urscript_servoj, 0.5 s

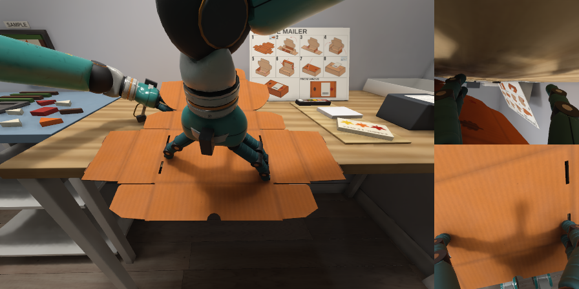R joints 105 33 -96 113 -120 77 32, 430 1 804, 36 -2 -93, -19 -98 -5, 126, tips 0 -95 132, 12 90 136, -12 92 135. L joints 78 46 -70 52 -27 41 1, 683 99 829, 34 -83 -45, 93 38 0, 126, tips 0 75 145, 12 -74 147, -12 -74 147. Torso joints 438. Base. Head 0 32. Camera 192 0 997, 85 0 -53, 0 -100 0
servoj([1.8271, 0.5681, -1.6811, 1.9709, -2.1011, 1.3368, 0.5629]) # right
rq_move(0) # right
set_thumb([0.000, -0.095, 0.132]) # right
set_index([0.012, 0.090, 0.136]) # right
set_middle([-0.012, 0.092, 0.135]) # right
servoj([1.3644, 0.7967, -1.2287, 0.9159, -0.4693, 0.7228, 0.0131]) # left
rq_move(0) # left
set_thumb([0.000, 0.075, 0.145]) # left
set_index([0.012, -0.074, 0.147]) # left
set_middle([-0.012, -0.074, 0.147]) # left
set_torso([0.438])
set_base([0.000, 0.000, 0.0000])
set_head([-0.0006, 0.5574])

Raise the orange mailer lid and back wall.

servoj([1.8578, 0.5264, -1.6638, 1.7960, -1.8714, 1.3548, 0.2894]) # right
set_thumb([0.000, -0.090, 0.135]) # right
set_index([0.012, 0.089, 0.136]) # right
set_middle([-0.012, 0.090, 0.136]) # right
servoj([1.3695, 0.7951, -1.2329, 0.9105, -0.4710, 0.7243, 0.0191]) # left
set_base([0.000, 0.000, 0.0001])
